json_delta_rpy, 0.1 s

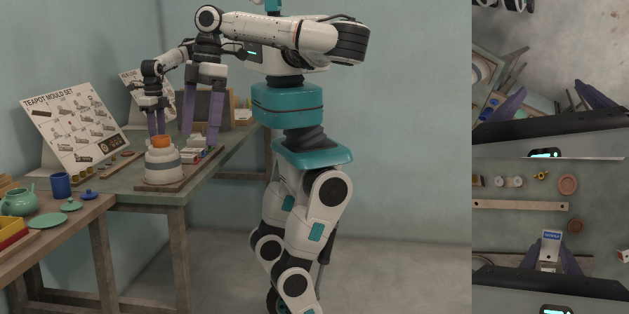R 457 -213 73, 1 0 -100, -60 -80 -1, 45. L 406 421 233, 20 6 -98, -26 97 0, 128. Base. Camera 571 1492 496, -22 -93 -29, -97 24 -6

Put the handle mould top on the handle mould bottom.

{"right": {"position": {"x": -16.7, "y": 10.0, "z": 3.1}, "rotation": {"roll": 0.0, "pitch": 0.4, "yaw": 0.8}, "grip": 0.28}}
